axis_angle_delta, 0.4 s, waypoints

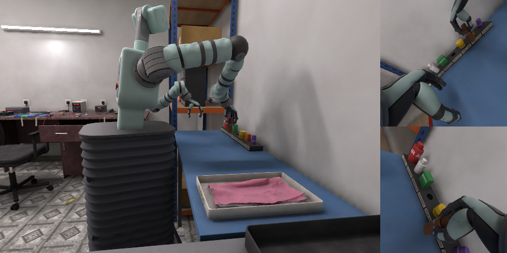R 520 -41 119, 0 0 -100, 99 17 0, 21, tips 12 21 104, 17 55 105, 3 55 105. L 395 174 137, 0 1 -100, -99 15 0, 59, tips 13 -3 105, 18 -75 106, 4 -74 105. Base. Camera -95 -973 308, 36 91 -19, 93 -37 1

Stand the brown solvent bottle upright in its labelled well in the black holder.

right position: 10.5 7.3 -1.0; rotation: -0.01 -0.03 1.00 2.7; gripper: 0.7; thumb: 0.3 1.4 -0.4; index: 0.0 -1.0 -0.3; middle: 0.0 -0.4 -0.1
left position: 0.0 0.1 0.0; thumb: 0.0 0.1 0.0; index: 0.0 -0.1 0.0; middle: 0.0 0.0 0.0
base: 0.0 0.0 0.0
